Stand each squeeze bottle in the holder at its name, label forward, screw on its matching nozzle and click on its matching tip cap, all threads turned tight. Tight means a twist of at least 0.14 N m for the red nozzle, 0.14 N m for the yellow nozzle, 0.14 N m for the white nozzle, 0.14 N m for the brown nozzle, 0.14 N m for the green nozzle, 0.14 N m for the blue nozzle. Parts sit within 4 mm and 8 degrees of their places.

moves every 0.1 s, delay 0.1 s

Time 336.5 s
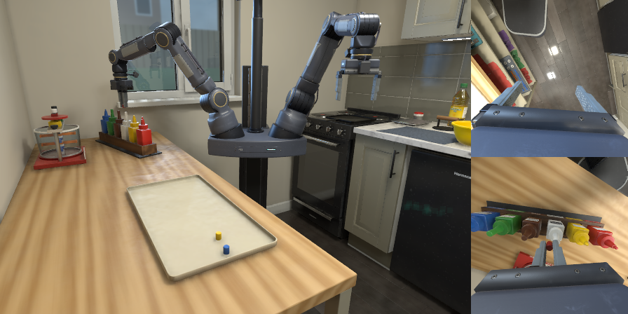C517 R360544620500600500586500449013e426466584 L600524502500600500600500499110e603456580

R505503542
R503506526
R502507514
R502505506
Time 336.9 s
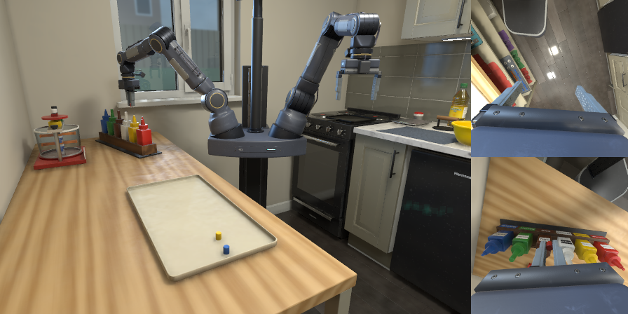C517 R362545638500600500586500448013e420470588 L600524502500600500600500499110e603456580

hold
R501499501499500500500
hold
hold
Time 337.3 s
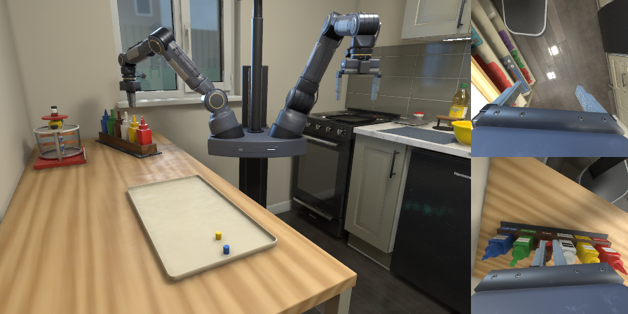C517 R363547639500600500586500448013e419470588 L600524502500600500600500499110e603456580

hold
hold
R502500500
R502500499
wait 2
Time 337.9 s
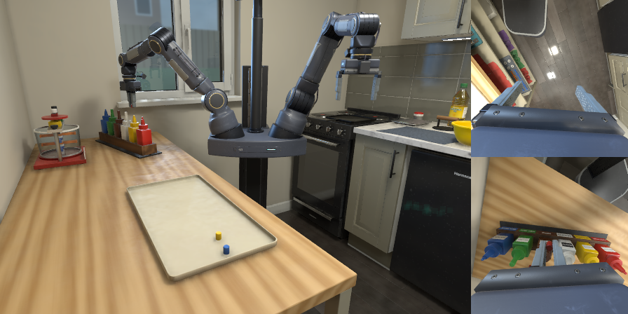C517 R363547639500600500586500448013e419470589 L600524502500600500600500499110e603456580

R501499501
hold
B503502500
B511506500
B522512500
B535519501
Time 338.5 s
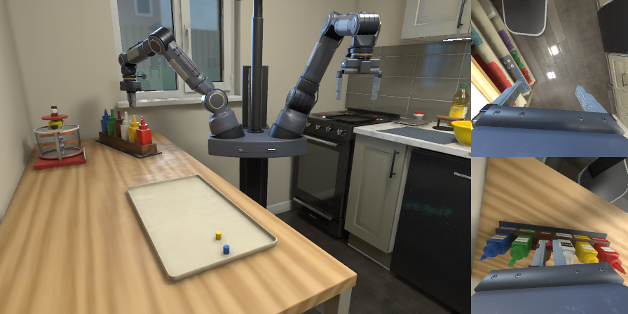C517 R364547638501600500586499448013e420470587 L601524501500600500600500499110e604456578

B545525501
B551529501
B555531500
B557531500
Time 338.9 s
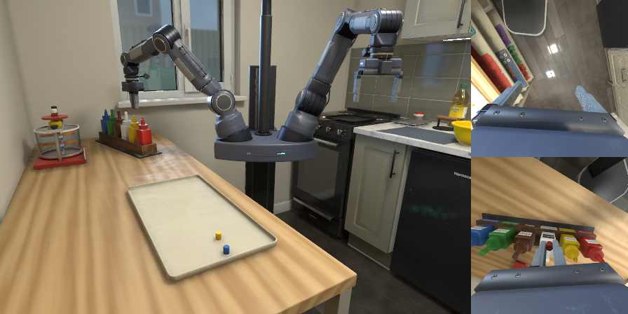C517 R373547620500600500586500448013e430470570 L611524484500600500600500499110e613456561

B555530501
B552529501
B544525501
B535519500
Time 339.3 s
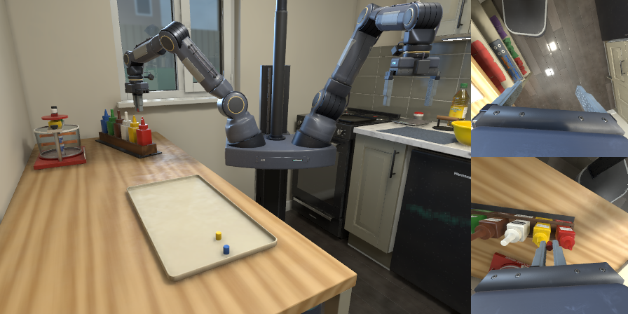C517 R385547596500600500586500449013e442470546 L623524461500600500600500499110e626456539

B524513500
B512506500
hold
hold
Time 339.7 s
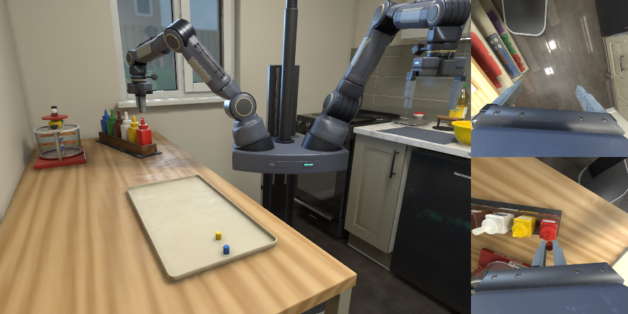C517 R392547585500600500586500449013e448470536 L629524450500600500600500499110e632456528

hold
hold
hold
hold
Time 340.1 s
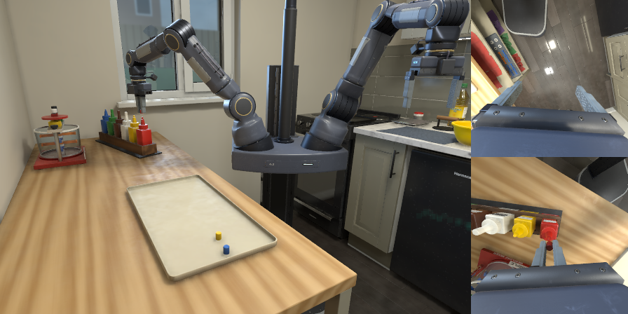C517 R391547586501600500586499449013e448470536 L629524450500600500600500499110e631456528

hold
R500503502
R500506504500500501500
R500509503
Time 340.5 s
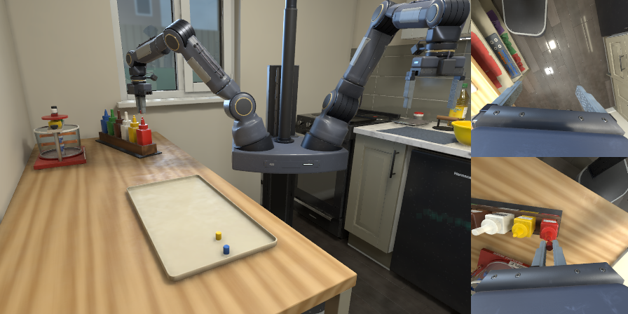C517 R391548586500600500586500449013e448470536 L629524450500600500600500499110e631456528

R501509502
R501508501
R501506501
hold
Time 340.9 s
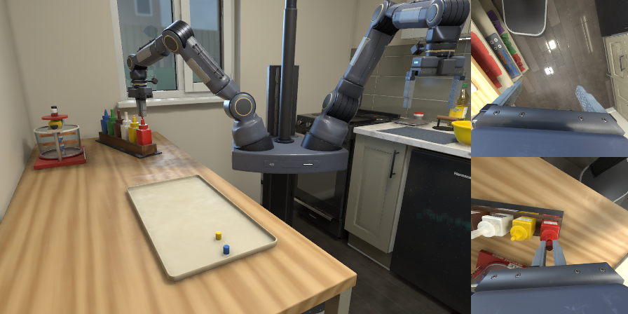C517 R391551587500600500586500449013e446471536 L629524450500600500600500499110e631456528

R501501501
hold
hold
R500502501
R500503500
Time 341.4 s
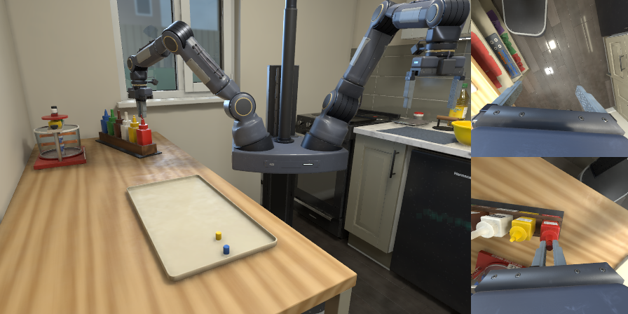C517 R391552587500600500586500449013e446472536 L629524450500600500600500499110e631456528

R500503500
hold
hold
R501500501500500500510
R501500501500500500508
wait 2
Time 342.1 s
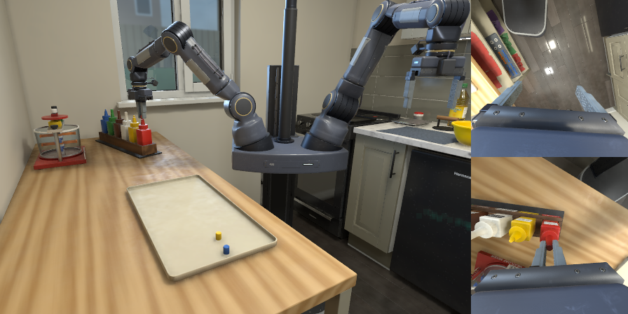C517 R391553587500600500586500449013e446472536 L629524450500600500600500499110e631456528

hold
hold
R501498501
R501493501
